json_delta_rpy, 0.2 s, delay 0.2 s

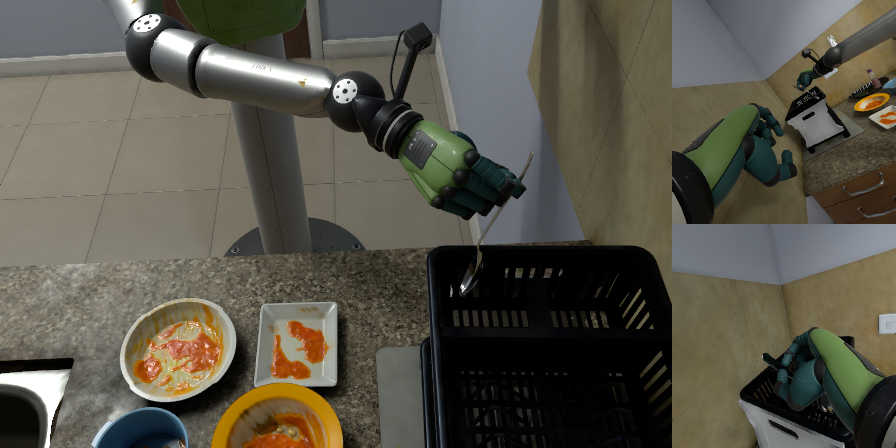R 834 146 1240, 48 75 -46, 85 -27 46, 0, tips 18 34 106, 19 55 107, 6 44 69, -10 41 61, -21 40 55. L 431 326 1218, 59 -22 -78, -74 23 -63, 13, tips 18 -27 107, 17 -67 108, 6 -43 74, -10 -40 66, -21 -39 60. Camera 1221 -175 1753, -62 17 -76, 33 94 -6

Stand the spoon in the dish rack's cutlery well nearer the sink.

{"right": {"position": {"x": -4.8, "y": -12.2, "z": -6.0}, "rotation": {"roll": -2.2, "pitch": 0.2, "yaw": -2.2}}}
